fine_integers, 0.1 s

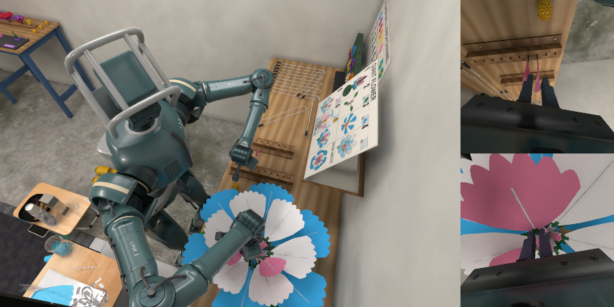R 406 -197 996, -4 -9 -99, -56 83 -5, 9. L 314 193 948, -1 50 -87, -94 30 19, 17. Base. Camera 453 -434 1877, -19 56 -81, 96 28 -3
40612,-19684,99639,8885,-29392,1124,904,31407,19292,94773,-15884,22899,6232,1748,0,0,0

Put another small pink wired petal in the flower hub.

40109,-19622,98732,10554,-28413,791,4,31417,19292,94764,-15887,22899,6237,1748,-9,-1,-1
